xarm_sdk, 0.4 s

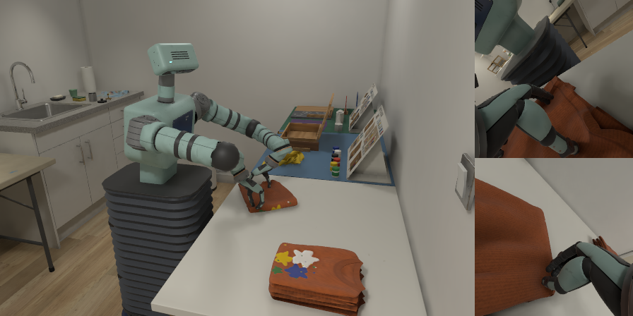R 409 -34 24, 0 0 -100, 97 -25 0, 8, tips 13 29 104, 18 49 105, 3 50 105. L 381 138 18, 0 0 -100, 90 43 0, 81, tips 14 6 103, 18 -90 104, 4 -88 105. Base. Camera 707 -1239 690, -27 90 -35, 96 28 -3
right.set_servo_cartesian([409.5, -34.3, 24.2, 179.9, 0.3, 75.5])
right.set_gripper_position(86)
right.move_thumb(13.2, 28.7, 104.2)
right.move_index(17.6, 49.3, 105.3)
right.move_middle(3.2, 49.6, 105.1)
left.set_servo_cartesian([381.2, 138.2, 18.1, -179.8, 0.1, 115.7])
left.set_gripper_position(850)
left.move_thumb(13.5, 6.4, 102.9)
left.move_index(17.9, -89.5, 103.9)
left.move_middle(3.6, -88.2, 105.3)
base.move(0.0, 0.0, 0.0)

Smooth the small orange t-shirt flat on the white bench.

right.set_servo_cartesian([409.7, -34.2, 23.9, 179.9, 0.3, 75.5])
right.set_gripper_position(91)
right.move_thumb(13.2, 28.8, 104.2)
right.move_index(17.6, 49.7, 105.5)
right.move_middle(3.2, 50.1, 105.3)
left.set_servo_cartesian([381.5, 138.9, 15.9, -180.2, 0.0, 115.7])
left.set_gripper_position(846)
left.move_thumb(13.9, 6.2, 102.9)
left.move_index(18.0, -90.6, 104.0)
left.move_middle(3.4, -90.0, 105.6)
base.move(0.0, 0.1, 0.0)
